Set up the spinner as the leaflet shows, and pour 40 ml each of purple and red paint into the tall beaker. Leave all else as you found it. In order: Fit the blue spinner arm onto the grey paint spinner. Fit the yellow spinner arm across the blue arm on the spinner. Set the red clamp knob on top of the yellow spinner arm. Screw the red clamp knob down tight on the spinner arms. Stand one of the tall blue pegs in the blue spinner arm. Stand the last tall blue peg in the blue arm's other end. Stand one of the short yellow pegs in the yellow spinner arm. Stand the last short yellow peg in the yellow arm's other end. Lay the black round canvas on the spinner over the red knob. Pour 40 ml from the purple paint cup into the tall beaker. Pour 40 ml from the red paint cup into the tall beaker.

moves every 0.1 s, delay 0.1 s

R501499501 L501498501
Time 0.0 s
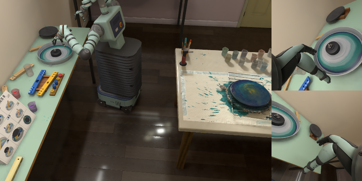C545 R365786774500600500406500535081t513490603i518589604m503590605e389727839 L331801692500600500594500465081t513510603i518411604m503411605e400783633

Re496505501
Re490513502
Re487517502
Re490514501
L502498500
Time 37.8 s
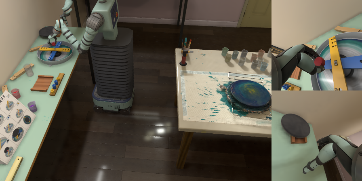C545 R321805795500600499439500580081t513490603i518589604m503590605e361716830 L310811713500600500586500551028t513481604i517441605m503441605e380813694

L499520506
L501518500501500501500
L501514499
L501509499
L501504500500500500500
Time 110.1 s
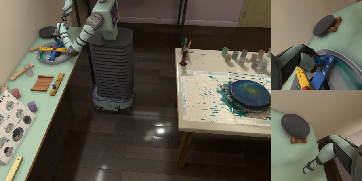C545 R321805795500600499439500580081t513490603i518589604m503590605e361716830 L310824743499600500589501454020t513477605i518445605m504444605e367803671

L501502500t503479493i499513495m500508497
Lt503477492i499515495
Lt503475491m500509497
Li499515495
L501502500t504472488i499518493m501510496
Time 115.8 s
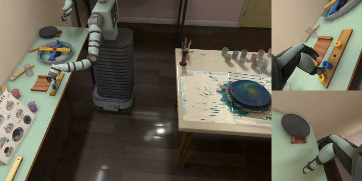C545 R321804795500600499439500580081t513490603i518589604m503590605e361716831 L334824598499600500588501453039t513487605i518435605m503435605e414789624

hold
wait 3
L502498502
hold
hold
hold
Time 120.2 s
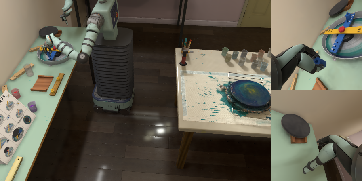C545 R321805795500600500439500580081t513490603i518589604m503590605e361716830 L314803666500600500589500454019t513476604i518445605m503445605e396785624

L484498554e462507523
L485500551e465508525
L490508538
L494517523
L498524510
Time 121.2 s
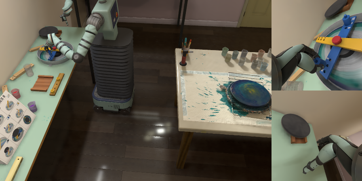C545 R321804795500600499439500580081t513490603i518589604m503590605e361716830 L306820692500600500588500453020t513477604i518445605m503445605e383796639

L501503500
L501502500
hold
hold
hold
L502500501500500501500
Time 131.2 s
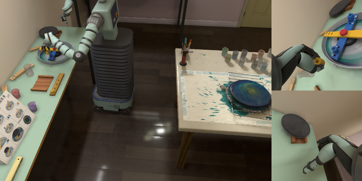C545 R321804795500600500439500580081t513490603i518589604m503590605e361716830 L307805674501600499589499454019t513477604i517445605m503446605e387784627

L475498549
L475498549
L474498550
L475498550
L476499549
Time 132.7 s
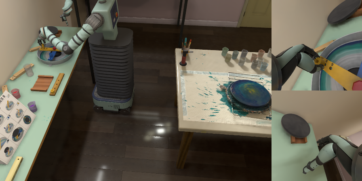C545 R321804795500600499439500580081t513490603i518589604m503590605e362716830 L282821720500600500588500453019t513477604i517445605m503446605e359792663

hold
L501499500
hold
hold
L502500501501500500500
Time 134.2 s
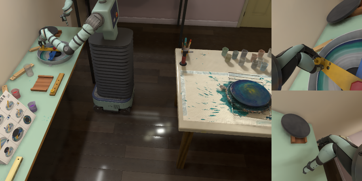C545 R321805795500600499439500580081t513490603i518589604m503590605e361716830 L282824720500600502588501453019t512477604i517445605m503446605e360794663

L501507499t504468486i499521491
L501508499m501512495
L501508499
L501506499
hold
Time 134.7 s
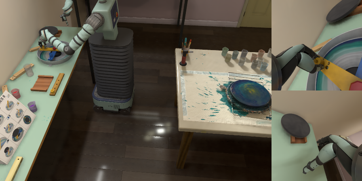C545 R322804795500600499439500580081t513490603i518589604m503590605e361716830 L282826720499600502588501453019t513477604i514445605m503446605e360794664

hold
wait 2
L501502500t501483495i502511497m501506498
L501500500t500499500i500501500m500501500
L501500501t500501500i500499500m500499500
L502500501t500501500i499498500m500498500
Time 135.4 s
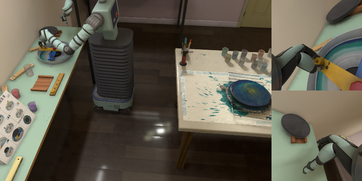C545 R321805795500600499439500579081t513490603i518589604m503590605e361716830 L282826720500600502588501453021t513478605i515444605m502446605e360794664

L502499500t500501500i499498500m500498500
L502496500t500502500i499498500m500497500
L502487500t500509500i500491500m500491500
L501476500i502489500m501490500
L501465500i503492500m501493500
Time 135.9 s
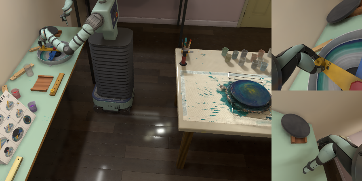C545 R321804795500600499439500580081t513490603i518589604m503590605e361716830 L282823720500600502588501453033t513484605i514437605m502439605e360794663

L502460498t500501500i503500500m501499500
L506465488m501500500
L511476475t500499500
L515487462
L519496453
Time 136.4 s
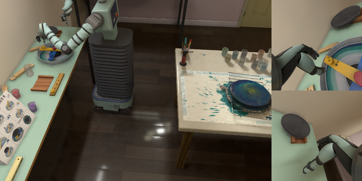C545 R321805795500600499439500580081t513490603i518589604m503590605e361716830 L285807712499600501588501453040t513487605i518435605m504435605e358788657

L520499450
L520499449e529498467
L520499449e530497469
L520498450e531494470
L520499450e531493472
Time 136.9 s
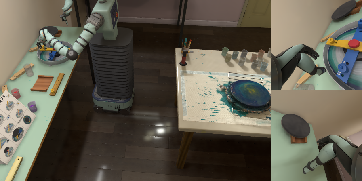C545 R321805795500600499439500580081t513490603i518589604m503590605e362716830 L296807684499600502588501453040t513487605i518435605m504434605e373787637

L520499450e531492475
L520498450499500500500e531492479
L520498451e531492482
L521498451e529492485
L520498451499499499500e527493487
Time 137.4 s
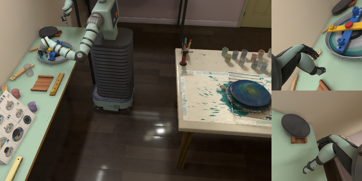C545 R321804795500600499439500579081t513490603i518589604m503590605e361716830 L306807656499600502588502453040t513487605i518435605m504434605e392783624

L520499451e525494490
L520499450e523495492
L520498450e520495494
L520498451e517495495
L520499451e514495496
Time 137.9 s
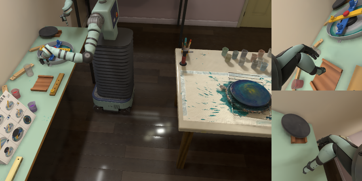C545 R321804795500600499439500579081t513490603i518589604m503590605e361716831 L317806629499600501588501453040t513487605i518435605m504434605e406779618

L520499450e510494496
L520498450e507494497
L520499451e503494497
L520501453e500494497
L518503457e496495498
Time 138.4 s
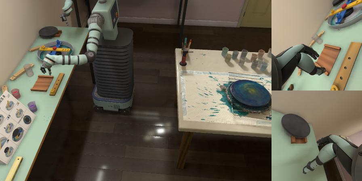C545 R321805795500600499439500579081t513490603i518589604m503590605e361716831 L328806601499600501588501453040t513487605i518435605m504434605e412776616

L514509466498500499500
L510516476
L506524487
L503530496
L502533500
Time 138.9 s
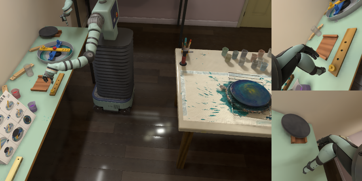C545 R321804795500600499439500579081t513490603i518589604m503590605e361716831 L333815586500600500588500453040t513487605i518435605m504434605e410777617

L501531501
L501520501
L501507501
L501500501
hold
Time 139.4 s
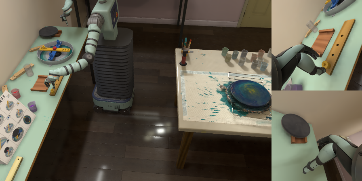C545 R321804795500600499439500580081t513490603i518589604m503590605e361716831 L333827586500600500588500453040t513487605i518435605m504434605e408782620

hold
L501506501
L501514500
L501518500
L501518501t500497500i500502500m499503500
L501513501t500495500i500505500m499505500
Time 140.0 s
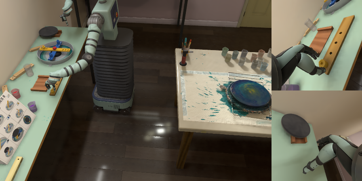C545 R321805795500600499439500580081t513490603i518589604m503590605e361716831 L333833586500600500588500453040t513487605i518435605m504434605e406785621

L501507501
L501502501t500495500i500505500m500505500
Lt500496500i500505500m500505500
Lt500496500m500505500
Lt500496500i500505500m500505500
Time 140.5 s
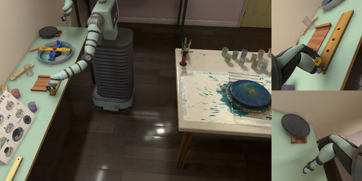C545 R321804795500600499439500580081t513490603i518589604m503590605e361716831 L333838586500600500588500453027t513481605i518441605m503441605e404786622

Lt500495500i500505500m500505500
Lt500499500i500501500m500501500
Lt501490497i500505498m500503498
Lt502481493i500511496m501505497
Lt502475491i499515495m501508497
hold
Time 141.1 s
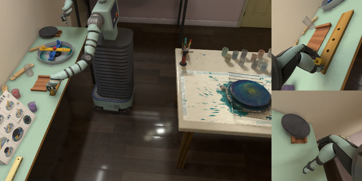C545 R321805795500600499439500580081t513490603i518589604m503590605e361716831 L333838586500600500588500453020t513478604i518445605m503445605e404786622

Lt501484495i499511497m500507498
hold
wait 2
L501497501
L501493501
L501486501
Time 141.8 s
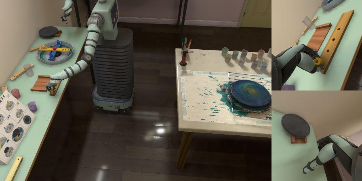C545 R321805795500600499439500580081t513490603i518589604m503590605e361716831 L333837586500600500588500453020t513477604i518445605m503445605e405786622

L502472501
L502458501
L501450501t501483495
L501449504t502481494i499513496m501508497
L501456512t502478493i499515495
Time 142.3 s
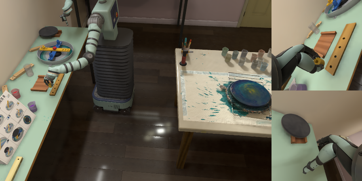C545 R321804795500600500439500580081t513490603i518589604m503590605e361716831 L333818586500600499588500453020t513477604i518445605m503445605e409780618

L501465522501500501500t502477492m501509497
L502478534
L502488544e517506502
L502495550e515509504
L501498553e512508504
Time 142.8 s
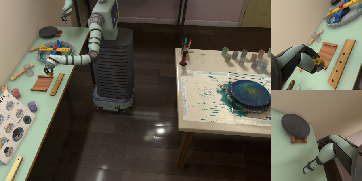C545 R321804795500600500439500580081t513490603i518589604m503590605e361716831 L333805603500600499588500453019t513477604i518445605m503445605e418776616

L501499555e510508504
L501499555e507507504
L501499554e503505503
L501499554e499504502
L501499555e495504501
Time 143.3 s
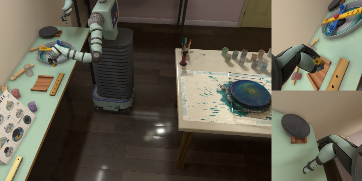C545 R321804795500600499439500580081t513490603i518589604m503590605e361716830 L333805633500600499588500453019t513477604i518445605m503445605e423779618

L501498555e490504501
L501498555e486503501
L501499555e481502501
L501498554e475504503
L500498555e470505504
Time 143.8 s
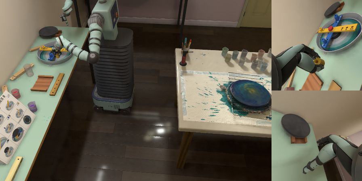C545 R321804795500600500439500580081t513490603i518589604m503590605e361716830 L334805662500600499588500453019t513477604i518445605m503445605e418780618

L500498555e464506507
L501498555e460508511
L501498555e456511516
L500498555e453513522
L500498556e452515529
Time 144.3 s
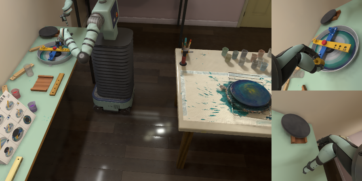C545 R321805795500600500439500580081t513490603i518589604m503590605e361716830 L334806692500600499589500454019t513477604i518445605m503445605e398784623

L501499554e455516535
L501503545e468517533
L501510533
L501519518
L502525506
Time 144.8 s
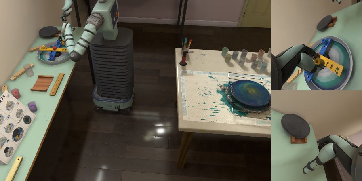C545 R321805795500600499439500580081t513490603i518589604m503590605e361716830 L334809715500600500588500453019t513477604i518445605m503445605e378792639

L502524500
L501521499t502484495i500510497m500507497
L500513500
L500506501
L501503501t501484495
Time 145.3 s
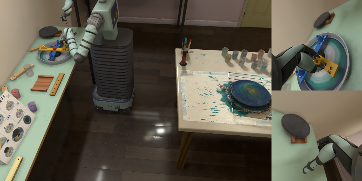C545 R321804795500600499439500580081t513490603i518589604m503590605e361716830 L334821715500600500588500453020t513477604i518445605m503445605e385798640

L501502500
L502501500
hold
hold
hold
L501500501
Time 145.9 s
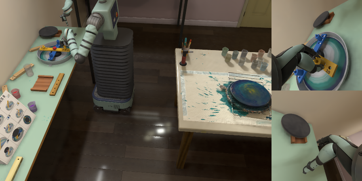C545 R321804795500600499439500580081t513490603i518589604m503590605e361716830 L334822715500600500588500453020t513477604i518445605m503445605e386799640

L502502502
L502503502
L501503501
L501503500
L501503500t501483495i499511496
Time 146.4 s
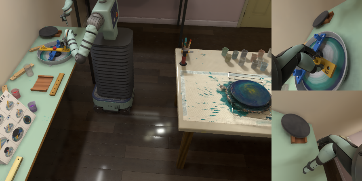C545 R321804795500600499439500580081t513490603i518589604m503590605e361716830 L334824716500600500588500453020t513477604i518445605m503445605e387800641

L501502500t501481494i499513496m501507497
Lt501478493i499514495m501508497
Lt502477492
hold
L501501500t503473490i498517494m500510496
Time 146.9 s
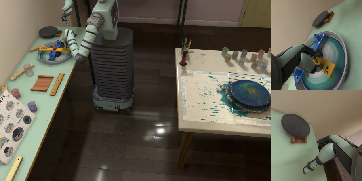C545 R321805795500600499439500580081t513490603i518589604m503590605e361716830 L334825716499600500588501453019t513477604i519445605m504445605e387800641

L501504500t503469486i498520492m500511495
L501507499t504468486m501512495
L501508498i499521491
L501508498
L501506499
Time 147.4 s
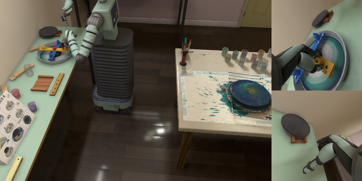C545 R322804795500600499439500580081t513490603i518589604m503590605e361716830 L334826716499600500588501453019t514477604i516445605m504445604e388800641

hold
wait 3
L502502499t501483495i502511497m500506498
L502500500t499500500i500501500m500501500
L502500500t500501500i500499500m500499500
L502500500t500501500i499499500m500499500
